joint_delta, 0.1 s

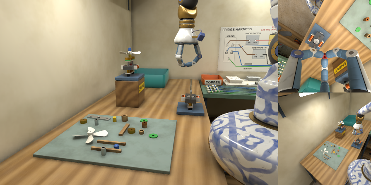R joints 47 11 5 112 -1 56 -56, 353 -264 196, 1 0 -100, 97 25 1, 9, tips 0 -12 131, 11 6 131, -11 6 132. Torso joints 491. Base. Camera 211 558 290, 37 -90 -24, -92 -38 -1

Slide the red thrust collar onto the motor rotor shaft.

R526528472486497487499491t500504497i493496495m508496495
